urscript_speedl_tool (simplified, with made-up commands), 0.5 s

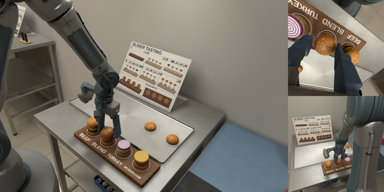R -139 568 650, -10 99 4, -90 -11 43, 63. Base. Camera 648, 3 52 85, 100 -6 0

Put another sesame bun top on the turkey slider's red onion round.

speedl(in_tool([-0.045, -0.017, -0.105, 0.00, 0.00, 0.00]), a=5)
rq_move(77)
set_base([0.000, 0.000, 0.000])
